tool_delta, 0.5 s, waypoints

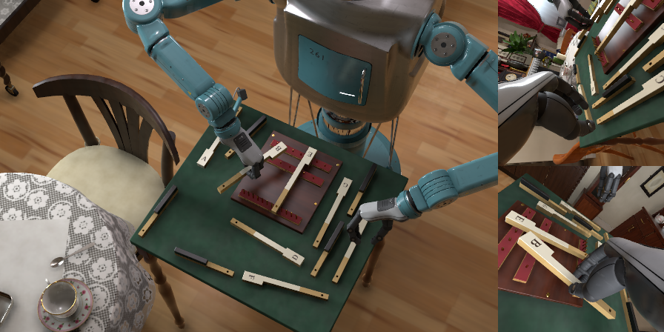R -62 1520 846, -2 100 2, 65 3 -76, 7, tips 14 34 125, 20 57 125, 4 57 125. L 210 1491 635, -19 91 -36, 97 13 -19, 21, tips 15 -29 124, 21 -65 125, 4 -65 125. Base. Camera 2406, -4 87 49, 100 4 0

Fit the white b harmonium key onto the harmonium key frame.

R537494511500501457493t500513496i500493498m500494497 L500500500500500500501t500501500i500500500m500500500 B500501500
